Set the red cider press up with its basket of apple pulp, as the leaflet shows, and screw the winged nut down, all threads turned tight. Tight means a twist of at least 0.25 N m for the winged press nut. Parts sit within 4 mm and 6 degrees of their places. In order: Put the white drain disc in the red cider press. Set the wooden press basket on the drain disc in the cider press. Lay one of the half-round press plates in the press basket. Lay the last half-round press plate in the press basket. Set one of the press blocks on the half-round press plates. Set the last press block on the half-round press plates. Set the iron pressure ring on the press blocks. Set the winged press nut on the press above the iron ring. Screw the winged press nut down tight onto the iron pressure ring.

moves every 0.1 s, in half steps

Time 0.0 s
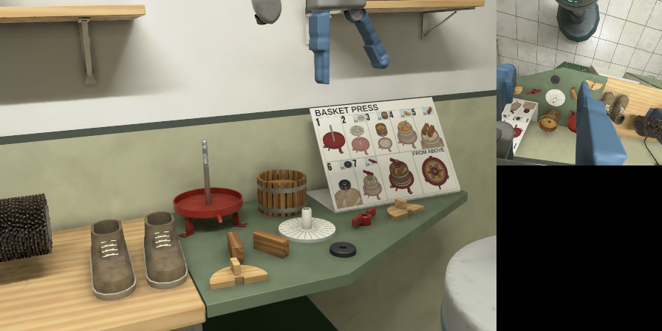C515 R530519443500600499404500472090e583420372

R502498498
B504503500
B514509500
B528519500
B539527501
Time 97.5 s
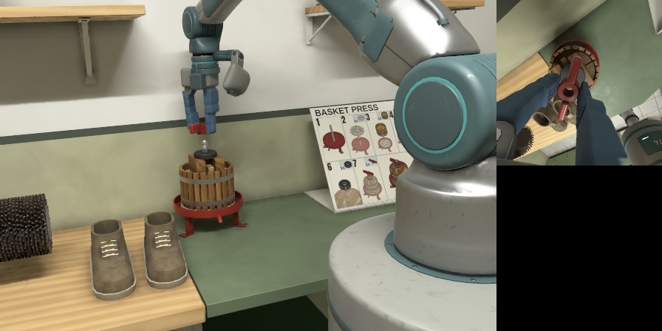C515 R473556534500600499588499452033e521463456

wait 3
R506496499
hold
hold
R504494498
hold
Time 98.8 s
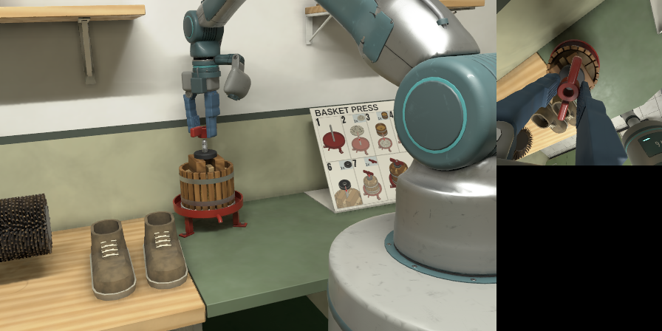C515 R474559534500600499588499452033e521464457

R504514496
R504512498
R502512498
R502510500
R504506498
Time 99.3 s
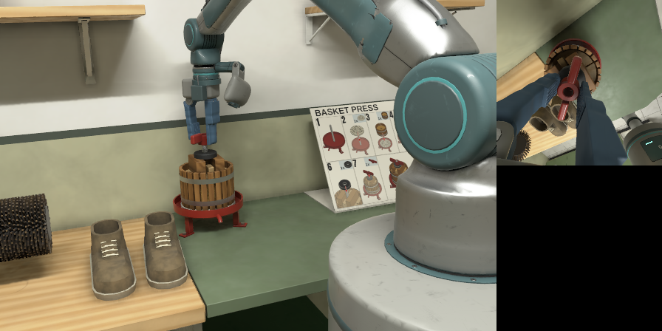C515 R473563534500600499588500452033e520465457

R504500498500500498500
hold
hold
R503498494500520500500
R501498492500546500500
R497498488500580500500
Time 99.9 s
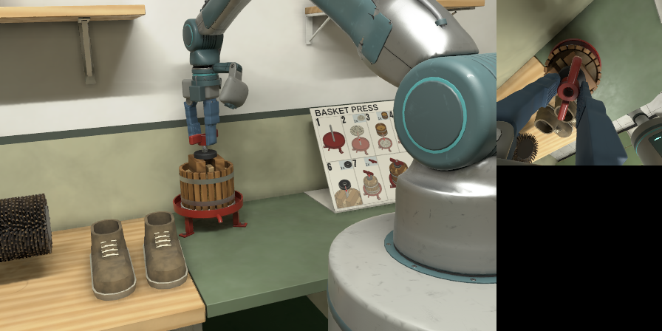C515 R473563534500600500580499440033e520465457

R493498487500604500500
R489498487500618500500
R485496489500624502500
R485496493500624502500
R484496497500624502500
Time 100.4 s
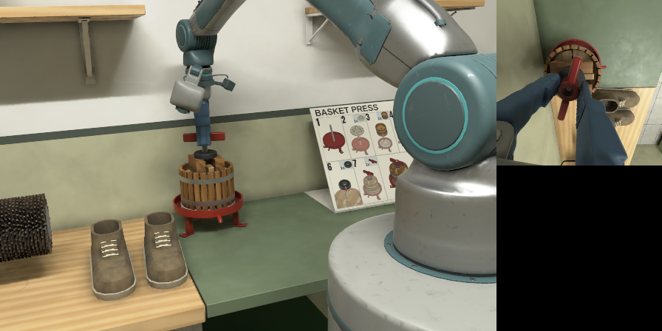C515 R469563532501600500493500400033e518465456

R486496501500624502500
R486496503502618502500
R490496505502596502500
R494496503502566502513
R498496500500536502500
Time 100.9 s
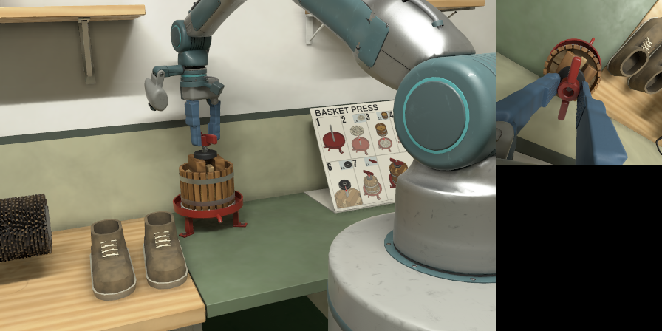C515 R466563534500600500418500443033e516469457

hold
hold
R502496498
R502490498502500502500
R500480498504500502500
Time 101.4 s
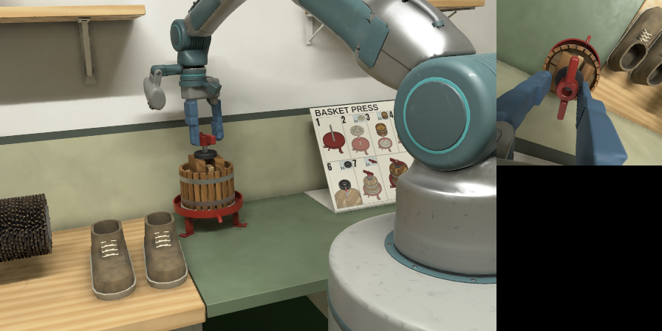C515 R466562533500600500415500448046e516468457

R500468496509500505500
R498462496513500507500
R496462496517500510500
R491468495521500512460
R489480495523500514460
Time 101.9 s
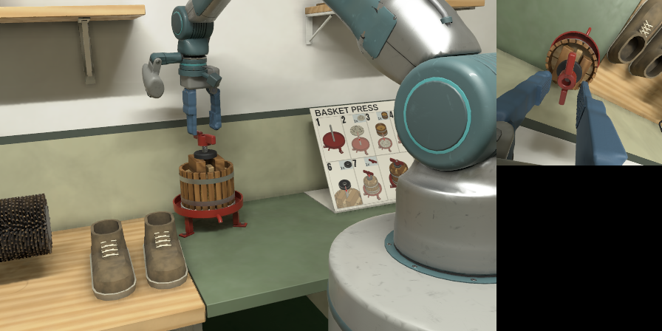C515 R464555533493599512415500448046e519458451

R486488495523500514460
R486498501523500514460
R487504507521500514500
R492512517519500512500
R494514527517500510500
